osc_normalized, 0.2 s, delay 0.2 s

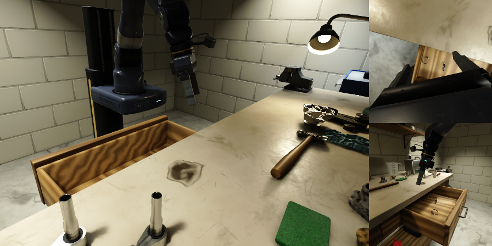R 543 -116 102, 27 16 -95, 52 -86 0, 110. Camera 911 -617 276, -57 72 -39, 77 64 6

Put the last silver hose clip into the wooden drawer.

done
